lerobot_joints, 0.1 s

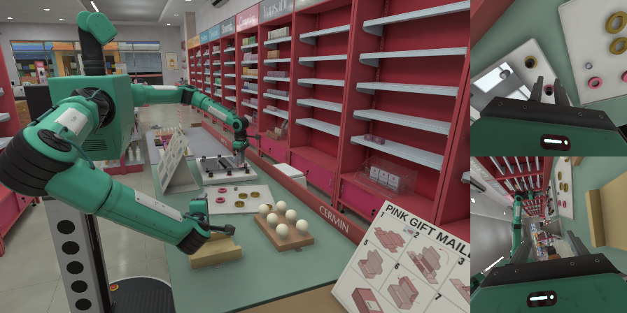R joints 56 86 -100 105 3 56 -46, 413 -351 182, 22 96 -16, 0 -16 -99, 74. L joints 87 39 -110 83 89 -68 8, 658 264 119, 2 1 -100, -60 -80 -2, 23. Torso joints 753. Base. Camera 371 -1176 618, 16 94 -30, 98 -18 -2
{"right_j1.pos": 56.0, "right_j2.pos": 86.2, "right_j3.pos": -99.7, "right_j4.pos": 104.6, "right_j5.pos": 3.1, "right_j6.pos": 56.2, "right_j7.pos": -46.4, "right_grip.pos": 67, "left_j1.pos": 86.9, "left_j2.pos": 39.2, "left_j3.pos": -110.0, "left_j4.pos": 83.2, "left_j5.pos": 88.7, "left_j6.pos": -67.7, "left_j7.pos": 7.8, "left_grip.pos": 21, "t1.pos": 753.3, "forward.pos": 0.0, "left.pos": 0.0, "turn_left.pos": 0.0}

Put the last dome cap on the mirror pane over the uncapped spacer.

{"right_j1.pos": 56.0, "right_j2.pos": 86.2, "right_j3.pos": -99.7, "right_j4.pos": 104.6, "right_j5.pos": 3.1, "right_j6.pos": 56.2, "right_j7.pos": -46.5, "right_grip.pos": 67, "left_j1.pos": 86.3, "left_j2.pos": 36.3, "left_j3.pos": -109.8, "left_j4.pos": 86.7, "left_j5.pos": 87.2, "left_j6.pos": -68.0, "left_j7.pos": 6.0, "left_grip.pos": 27, "t1.pos": 753.7, "forward.pos": -0.1, "left.pos": 0.0, "turn_left.pos": 0.0}
